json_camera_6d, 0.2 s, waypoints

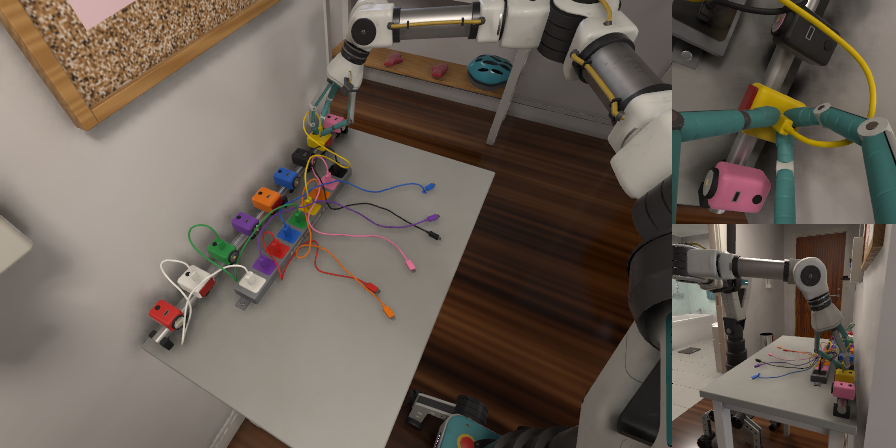R -43 -241 948, -39 62 68, -80 -59 9, 0, tips 0 -10 194, 3 4 199, -2 2 201. Base. Camera 681, -4 -62 -79
{"arm": {"position": [-0.043, -0.241, 0.948], "rotation": [-0.457, 0.509, -0.729, -0.800, -0.594, 0.087], "gripper": 0.000, "thumb": [0.000, -0.010, 0.194], "index": [0.003, 0.004, 0.199], "middle": [-0.002, 0.002, 0.201]}, "base": [0.000, 0.000, 0.000]}

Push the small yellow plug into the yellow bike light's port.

{"arm": {"position": [-0.040, -0.238, 0.951], "rotation": [-0.460, 0.509, -0.727, -0.802, -0.590, 0.094], "gripper": 0.079, "thumb": [0.000, 0.023, 0.179], "index": [-0.048, -0.028, 0.160], "middle": [0.051, -0.030, 0.159]}, "base": [0.000, 0.000, 0.000]}
